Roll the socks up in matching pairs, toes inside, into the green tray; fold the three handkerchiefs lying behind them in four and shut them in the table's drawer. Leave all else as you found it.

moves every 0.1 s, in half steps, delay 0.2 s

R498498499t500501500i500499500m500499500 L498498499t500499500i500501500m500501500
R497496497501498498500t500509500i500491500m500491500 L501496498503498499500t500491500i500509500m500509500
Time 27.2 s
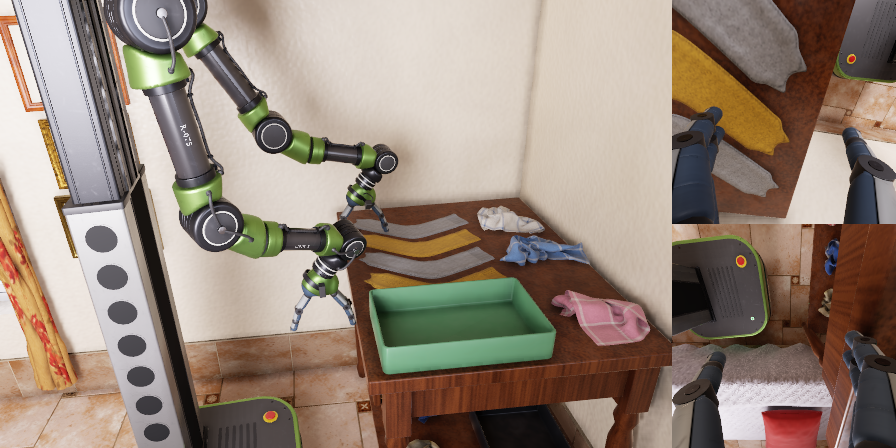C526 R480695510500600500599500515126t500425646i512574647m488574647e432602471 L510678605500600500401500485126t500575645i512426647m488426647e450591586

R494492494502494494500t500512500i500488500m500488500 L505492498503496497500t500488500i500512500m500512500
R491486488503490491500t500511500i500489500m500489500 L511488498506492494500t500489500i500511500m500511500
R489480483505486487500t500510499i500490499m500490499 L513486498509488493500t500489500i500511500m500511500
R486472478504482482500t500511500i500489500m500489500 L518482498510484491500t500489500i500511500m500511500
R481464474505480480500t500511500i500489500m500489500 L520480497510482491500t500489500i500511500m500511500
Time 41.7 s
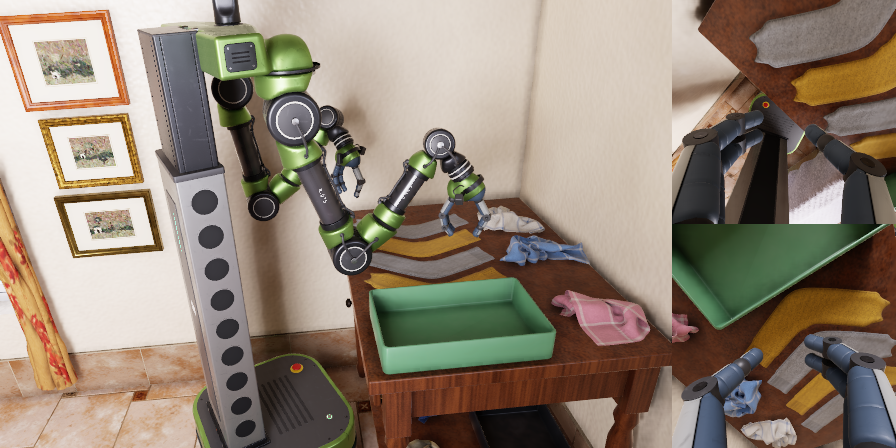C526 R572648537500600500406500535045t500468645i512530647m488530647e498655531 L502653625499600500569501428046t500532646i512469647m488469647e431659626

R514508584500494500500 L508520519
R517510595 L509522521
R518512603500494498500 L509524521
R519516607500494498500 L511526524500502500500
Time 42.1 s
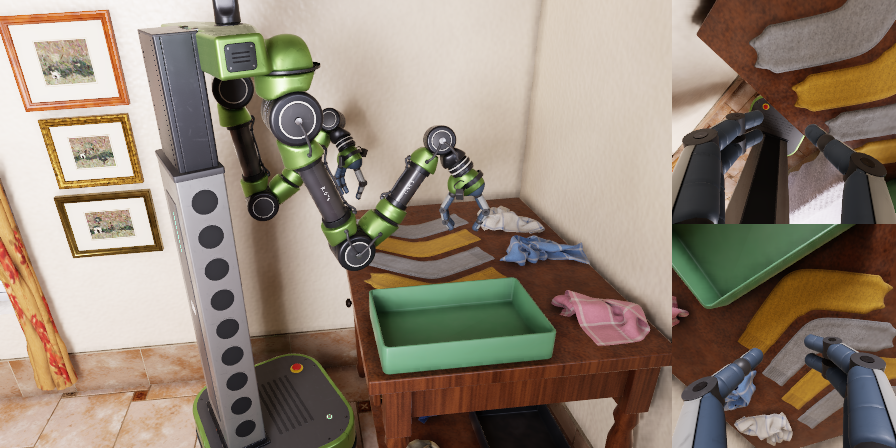C526 R575649548499600500406500533045t500468645i512530647m488530647e500654534 L504656628499600500569501428046t500532646i512469647m488469647e431659626

R519518609500494498500 L511526524
R519520609502494500500 L511526526
R519520607502492500500 L511526526
R519520607 L511526526
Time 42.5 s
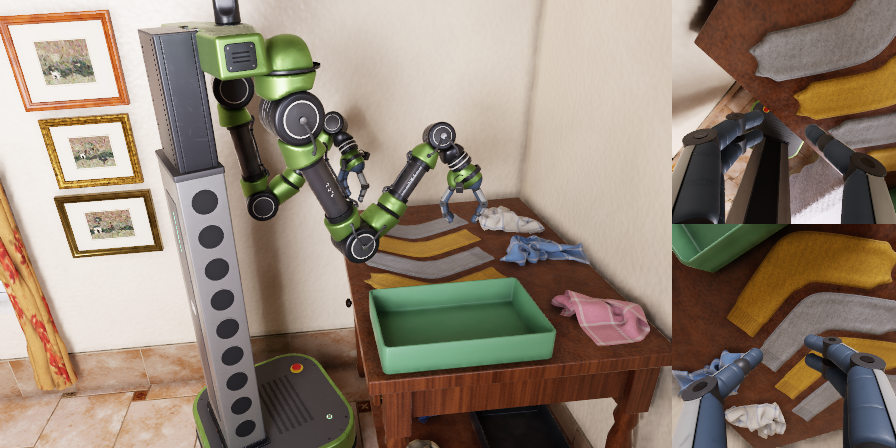C526 R578652565500600499405500530045t500468645i512530647m488530647e502653540 L506660632499600500569501427046t500532646i512469647m488469647e430659626

R517522605500492500500 L511526524500500498500
R517524607 L511526524
R515526605500494498500 L511526524
R515526605502494498500 L511526524
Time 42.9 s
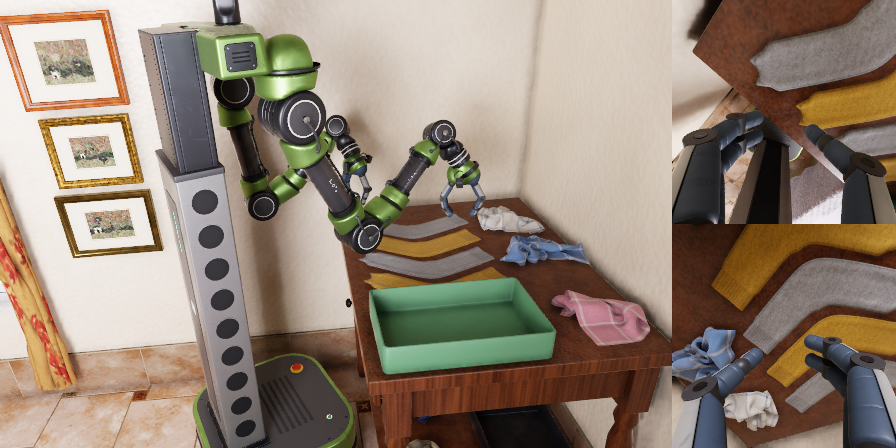C526 R581655581500600499404500527045t500468645i512530647m488530647e505650547 L508664636500600500569500427046t500532646i512469647m488469647e430659627

R516526603502492498500 L511526524500502500500
R516528603502492500500 L511526524
R514530602500492500500 L511526524
R514534602500492500500 L513526524
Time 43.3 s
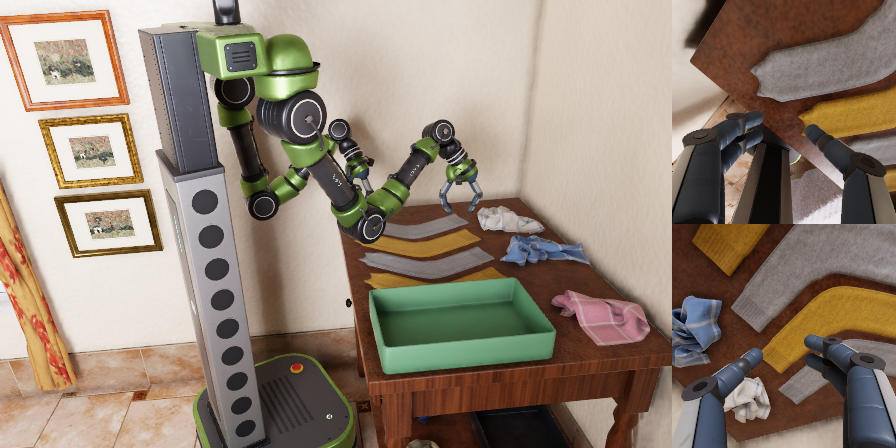C526 R584660597500600500403500523045t500468646i512530647m488530647e508647554 L510668639500600500568500427046t500532646i512469647m488469647e429659627

R514536602502492498500 L513526524
R514540602502492498500 L513526524
R514542600502492498500 L511526522
R512544600500492500500 L511526524
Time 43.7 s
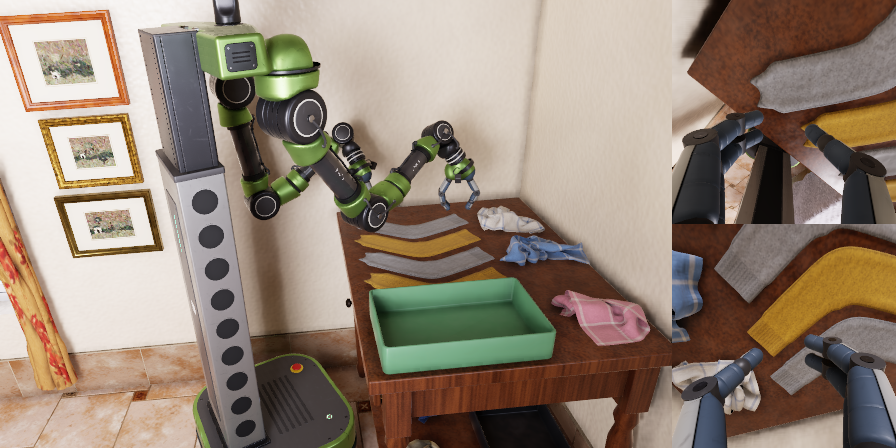C526 R587665614500600499402500519045t500468646i512530647m488530647e510642562 L512673643499600500568500427046t500532646i512469647m488469647e430659628

R512546598502492500500 L511526524
R511546594502492498500 L513524524500502498500
R509544588502492498500 L511524522
R508540580 L510520517
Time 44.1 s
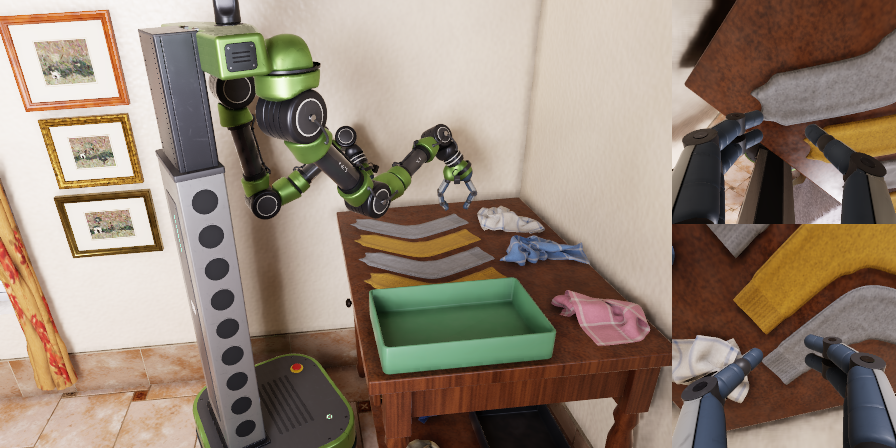C526 R589672629499600499401500515045t500468646i512530647m488530647e513636570 L514677647500600500568500427046t500532646i512469647m488469647e431659628

R508536569500494500500 L508518515
R505530557 L506514513
R505524545502496500500 L505512511
R503516527
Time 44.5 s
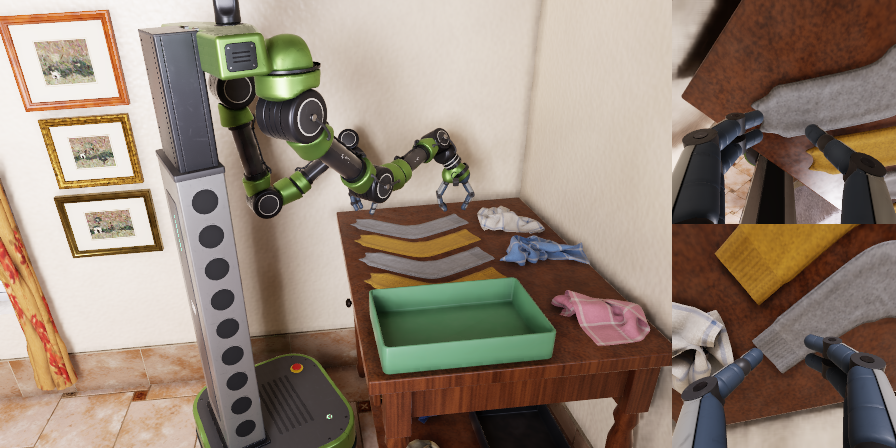C526 R590679642500600499401500511045t500468646i512530647m488530647e516629578 L516680650500600500567500426046t500532646i512469647m488469647e432659629

R501508512502498498500
hold
R498498500
hold
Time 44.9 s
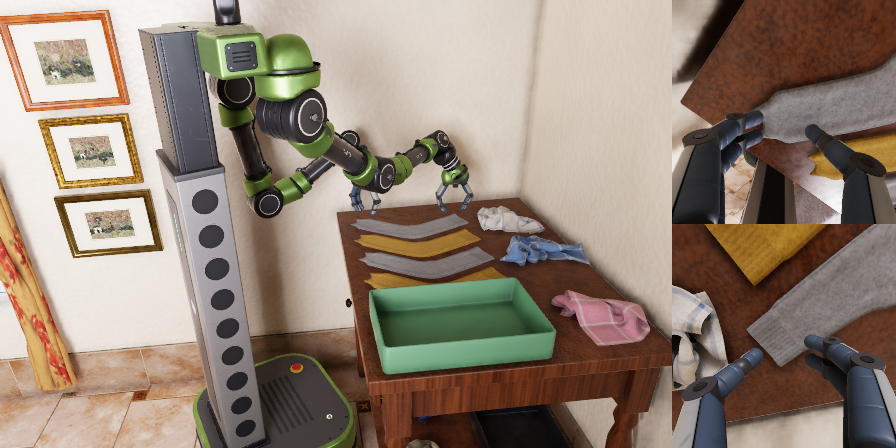C526 R591682647500600500401500510045t500468646i512530647m488530647e518623582 L516682651500600500567500426046t500532646i512469647m488469647e432659629

hold
hold
hold
R500496496 L500498496
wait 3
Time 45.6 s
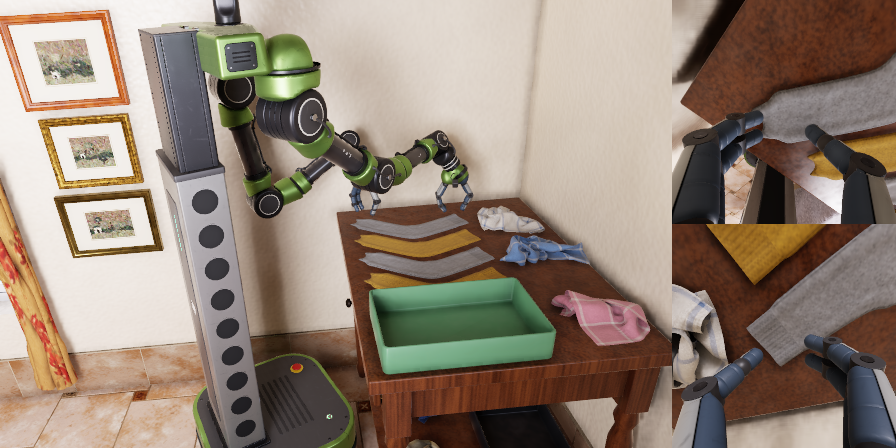C526 R591682647500600500400500510045t500468646i512530647m488530647e518624582 L516682651500600500567500426046t500532646i512469647m488469647e432659629

hold
R496508500 L500508496500498500500
R494516499500498500500 L500516496
R494526501 L499526494500496500500
R494530501 L499530492500496500500
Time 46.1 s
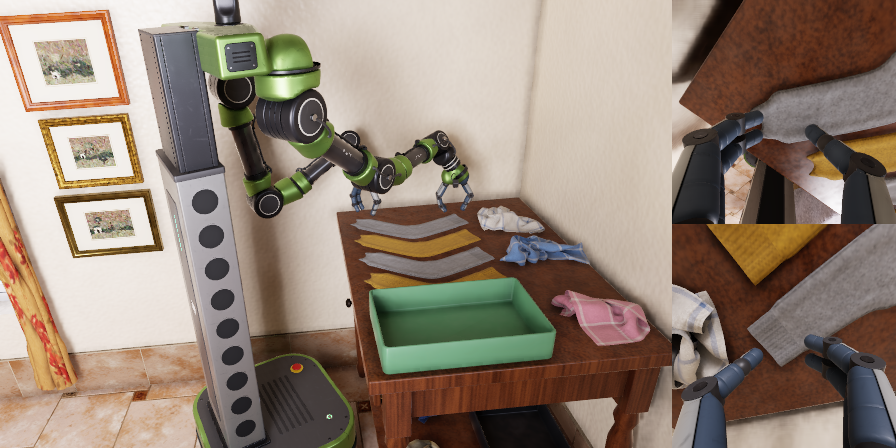C526 R591682647500600500400500510045t500468646i512530647m488530647e518624582 L517682651500600500568500426046t500532646i512469647m488469647e432659629

R494532501500498500500 L499532492500496500500
R492528501500498500500 L499530492500496500500
R494520499 L501520494
R496510500500498500500
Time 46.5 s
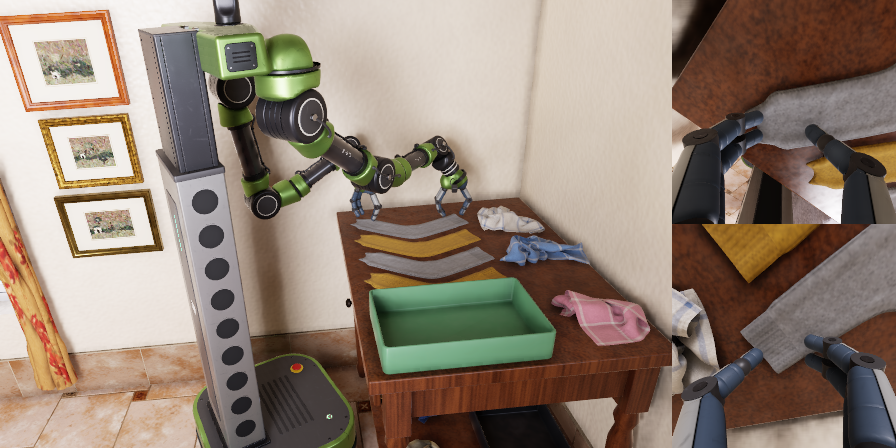C526 R591687647500600500400500509045t500468646i512530647m488530647e518624582 L517687650500600500569500428046t500532646i512469647m488469647e430659628

hold
R498500498
hold
hold
hold
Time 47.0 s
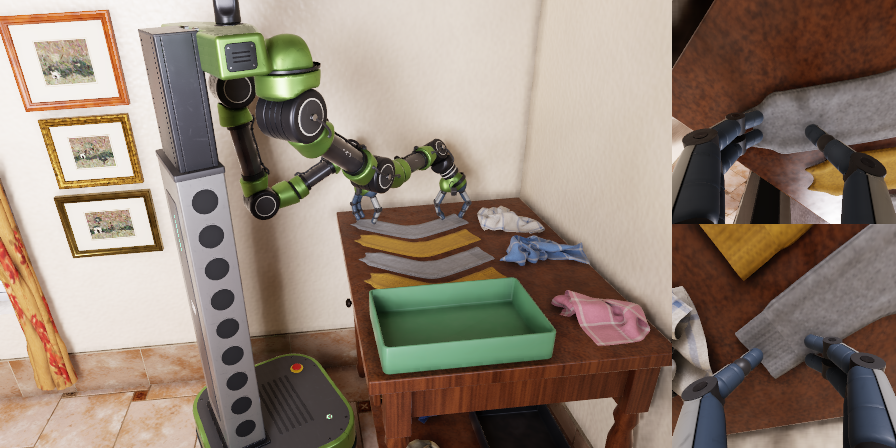C526 R590689647500600500400500508045t500468646i512530647m488530647e517623582 L517689650500600500570500428046t500532646i512469647m488469647e429659628

R498500498 L498500498
R498502498 L498504498
R498504498
R498506498 L498506498
R498506498 L498506500
R498506498 L498506500
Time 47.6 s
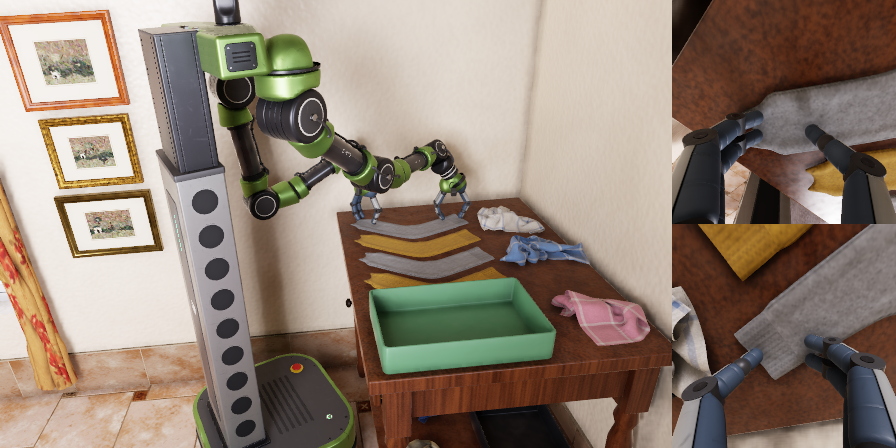C526 R590690647500600500400500508045t500468646i512530647m488530647e517624582 L517689650500600500570500428046t500532646i512469647m488469647e429659628

R498506498 L498506500
R498506498 L500506498
hold
hold
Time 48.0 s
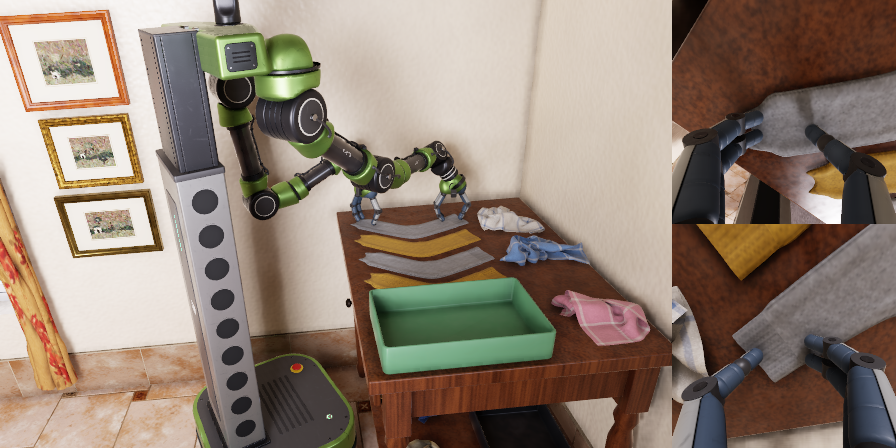C526 R590691647500600500400500508045t500468646i512530647m488530647e518623583 L517690650500600500570500428046t500532646i512469647m488469647e429659628

hold
Ri500501500
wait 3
R498502498 L498500498
L498502498
L498506498
R498504498
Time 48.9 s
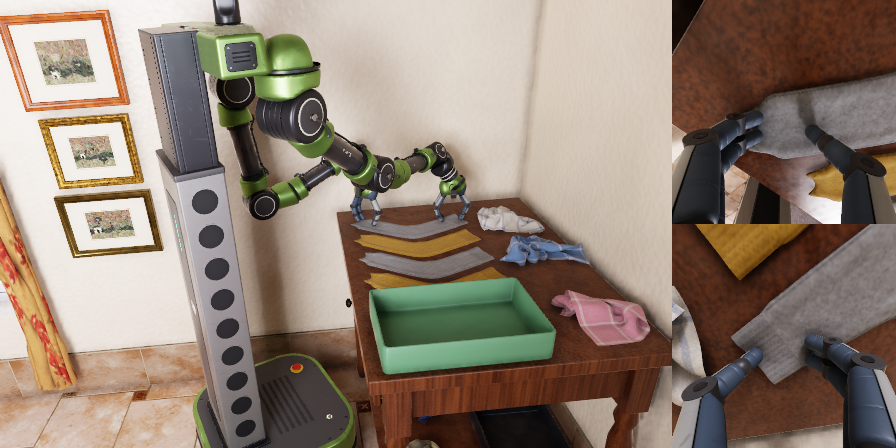C526 R590692647500600500400500508045t500468645i512531646m488530647e518623583 L517691650500600500570500428046t500532646i512469647m488469647e429659628

Rm500501500 L498506500
hold
hold
Ri500501501
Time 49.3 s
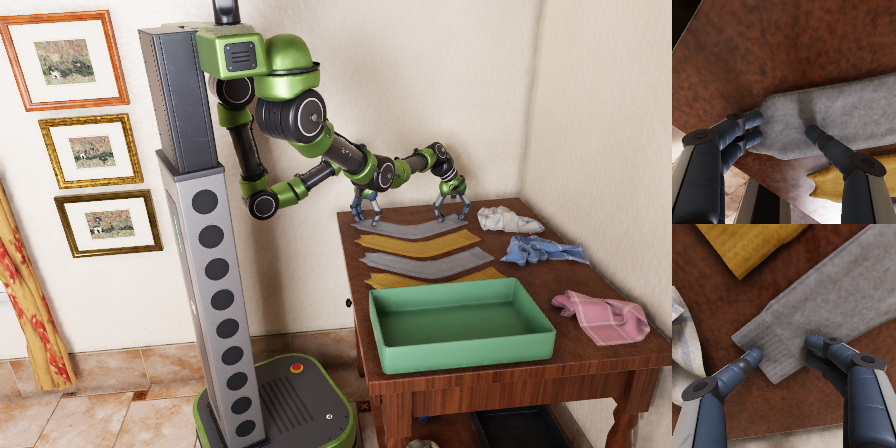C526 R590692647500600500400500508046t500468645i512531646m488531646e518623583 L517692650500600500570500428046t500532646i512469646m488469647e429659627

Rt500499500
R498504498 L500502498
Lm500499500
Li500499500
hold
L498504500
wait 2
Rt500504500i500496500m500497500 Lt500495500i500503501m500503501
Rt500505500m500495500 Li500504501m500504501
Rt500505499i500495499m500496499 Lm500505500
Rt500518495i500485497m500486497 Lt500488497i500509498m500510498
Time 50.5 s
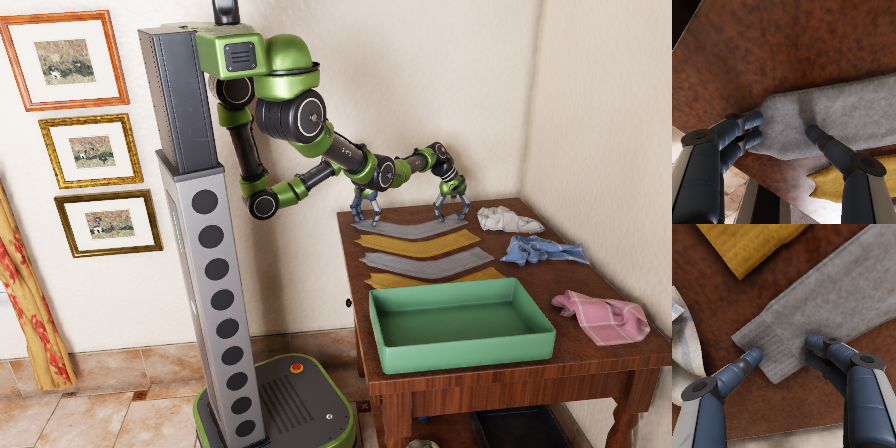C526 R590692647500600500400500508045t500468645i512531647m488531646e518622583 L517692650500600500570500429045t500532646i512469646m488469646e429659628

Rt500528489i500477493m500478493 L500502498500500500500t500477492i500519495m500519495
R498504496t500529487i500475492m500476492 Lt500468485i500526491m500525491
Rt500520491i500480493m500481494 L498502498t500474487i500523492m500522492
R498500498t500506499i500491498m500491498 Lt500488495i500513496m500512496
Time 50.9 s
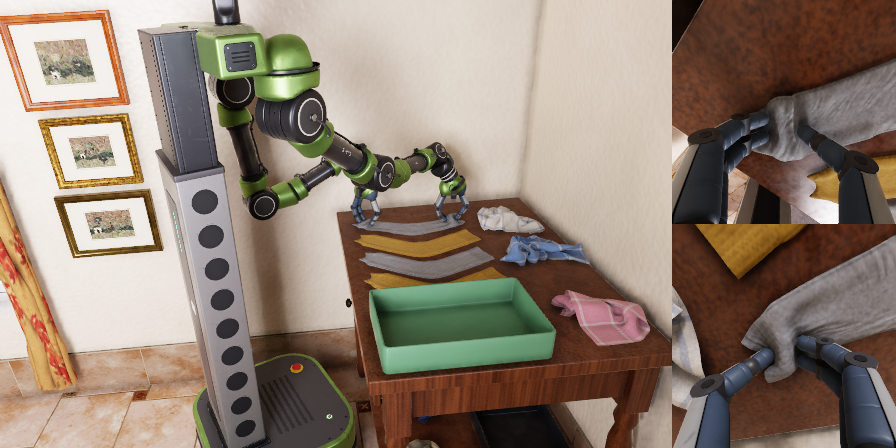C526 R590692648500600500400500508015t500486641i512518644m488518644e518623583 L517692650500600500570500429023t500519643i512478645m488479645e429659628

R498500498t500501503i500496501m500496501 L498502498t500499503i500505500m500503501
R498504498t500496505i500500502m500500502 L498502498t500504506i500500502m500499503
R498506498t500495505i500501502m500501502 L498504498t500506506i500498502m500497503
Rt500494504m500502502 L498506498t500506505
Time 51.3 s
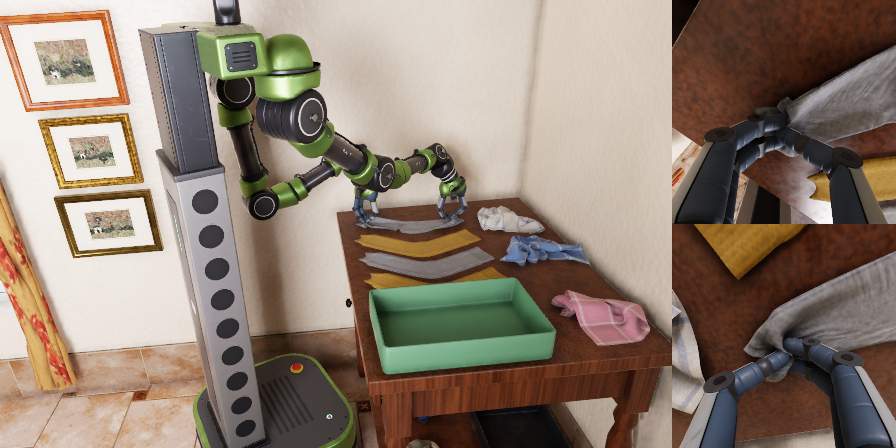C526 R590693647500600500400500508000t500496638i512508643m488508642e518623583 L517692650500600500570500429000t500501636i512492642m488494641e429659627

Ri500502502 Lt500505503i500497502m500497502
Rt500496502i500503502m500503502 Lt500505502
R498506498t500496502 Lt500505502i500497502m500496502
Rt500495502i500505502m500504502 L500504500t500506503i500496503m500495503
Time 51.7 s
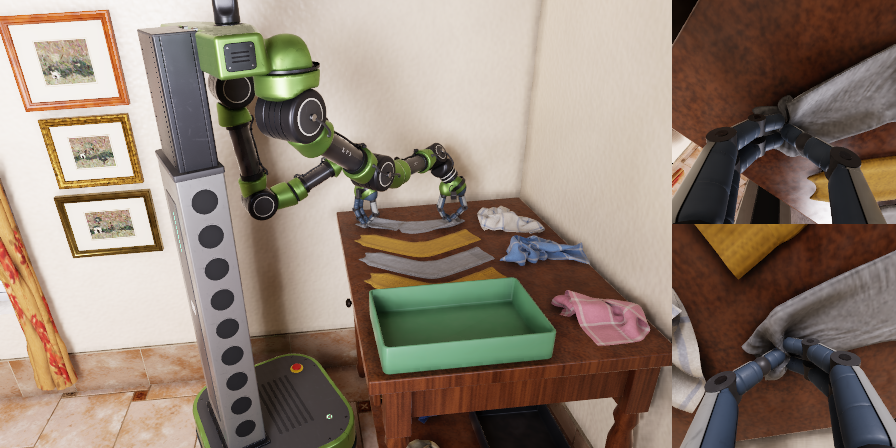C526 R590692647500600500400500508000t500492642i512507644m488508644e518622583 L517692650500600500570500429000t500506642i512492643m488493643e428659627

R498506498t500493503i500507503m500506503 Lt500508503i500494503m500493503
R498504498t500492503i500508503m500507503 Lt500510504i500492503m500492503
Rt500492503i500508502m500508502 Lt500510503m500492502
Rt500491503i500508502m500508502 Lt500510503i500492502m500491502
Rt500499502i500500502m500500502 L498504498t500502502i500499502m500499502
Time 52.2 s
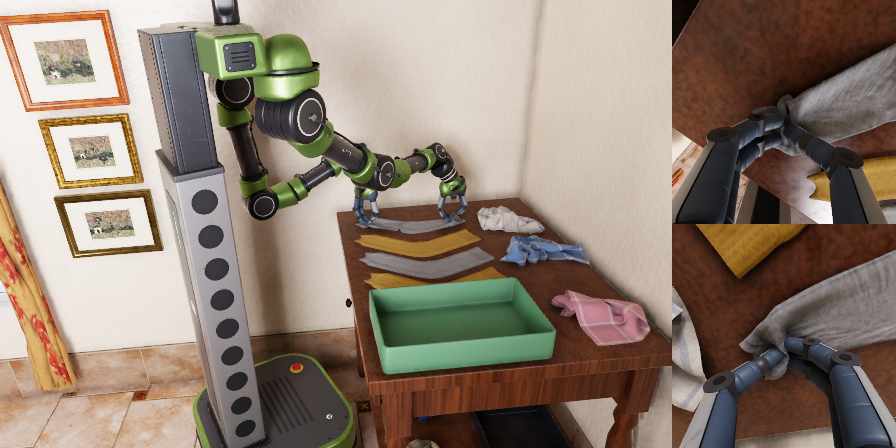C526 R590692647500600500400500508003t500489643i512510645m488510645e518622583 L517692650500600500570500429002t500509643i512490645m488491645e429659627

Rt500501502 Lt500500502i500501502m500501502
R498506496t500502501m500497501 Lt500499502
R498506496t500504500i500496500m500495500 Lt500498501i500503501m500503501
Rt500504500i500495500m500495500 L498506500t500497500i500504500m500504500
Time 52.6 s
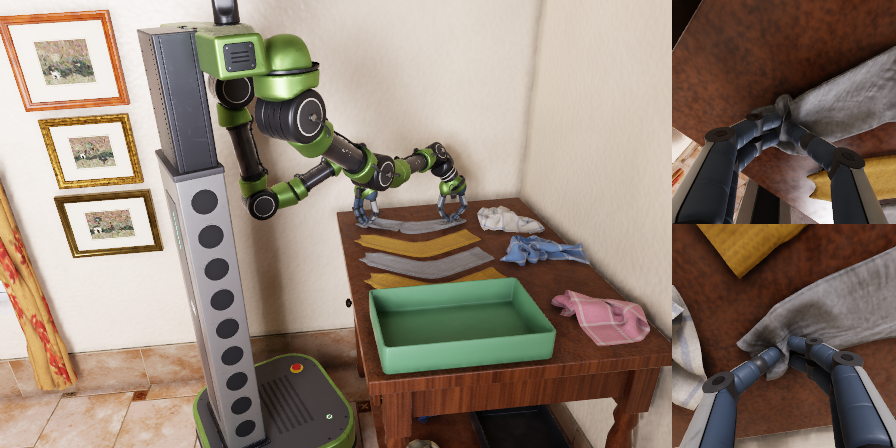C526 R590692648500600500400500508008t500488645i512512646m488512646e518622583 L517692650500600500570500429005t500511644i512489646m488489646e429659628

R498504496t500504500i500495500m500495500 L498504500t500496500i500505500m500505500
Rt500504500i500496500m500495500 Li500505500m500505500
Rt500504500i500495500m500495500 Lt500497500i500504500m500504500
Rt500504500i500495500m500494500 Lt500496500i500505500m500505500
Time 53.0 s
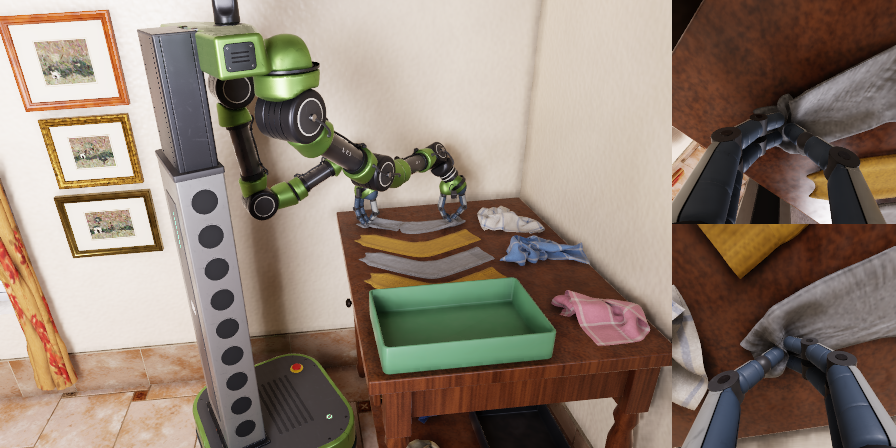C526 R590692648500600500400500508000t500492645i512508647m488508647e518622583 L517692650500600500570500429000t500508645i512493646m488493646e429659628

R497506496t500500499i500494500m500498499 L498504498t500501500i500505500m500505500
Rt500507497i500494497m500493497 Lt500499500i500501500m500501500
Rt500519490i500485492m500484492 Lt500487494i500511495m500510495
Rt500530482i500478487m500476487 Lt500475486i500519490m500518490
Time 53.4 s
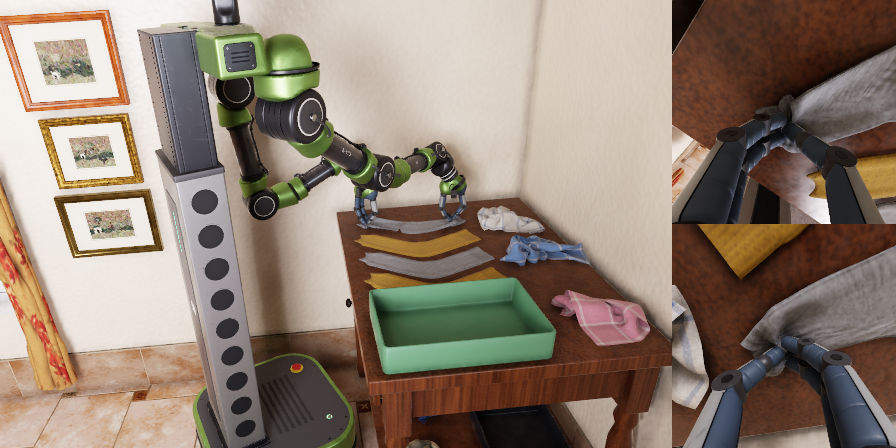C526 R590691648500600500400500508000t500492646i512505648m488506648e518623583 L517691650500600500570500429000t500508646i512495647m488496647e429659628

R498504496t500532479i500475485m500473485 L498504498t500468479i500525485m500524485
hold
Lt500472481
hold
R498506498 L498504498
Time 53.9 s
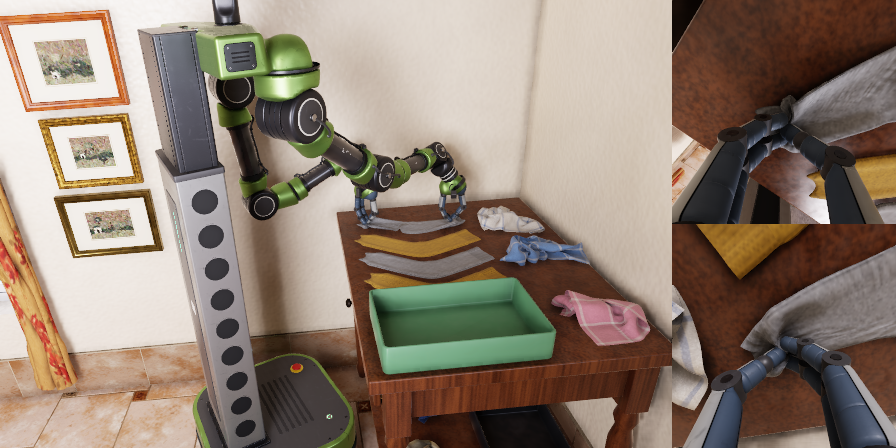C526 R590692647500600500400500508000t500493645i512505647m488506647e518623583 L517692650500600500570500429000t500504644i512496647m488498646e429659628

hold
hold
hold
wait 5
R497496496 L500496498
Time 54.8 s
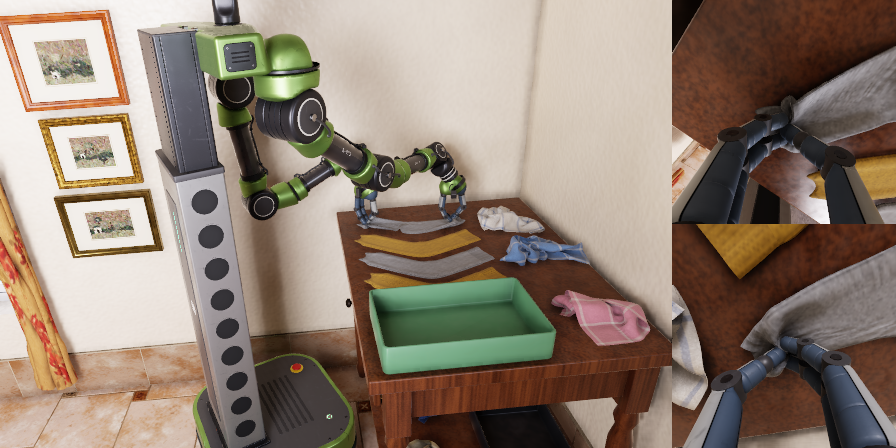C526 R590692648500600500400500508000t500493645i512505647m488505647e518622583 L517692650500600500570500429000t500504644i512496647m488498646e429659627

R495488495 L502486498
R494476497 L504474498
R492462497 L506462499
R492454499 L504454498
R490450497 L506452497
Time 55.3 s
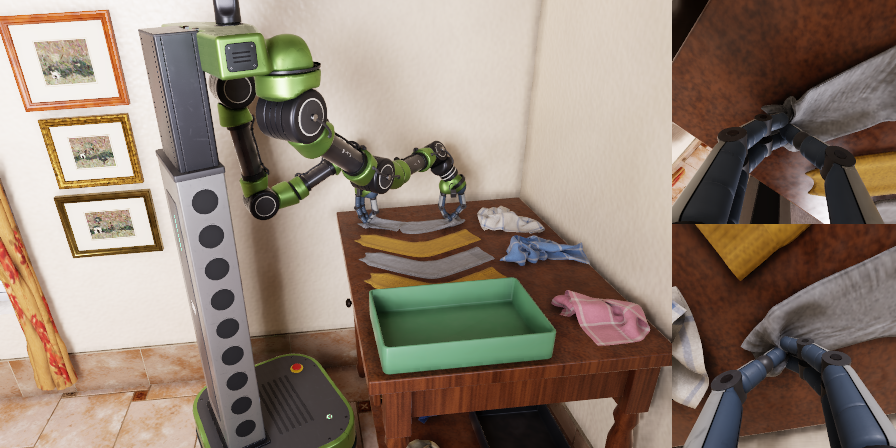C526 R590690647500600500400500508000t500493645i512504647m488505647e517624582 L517690650500600500570500429000t500504644i512496647m488498646e429659628

R490452499 L506452499
R490452497 L506454497
R492452497 L506452499
R492452497 L506452499
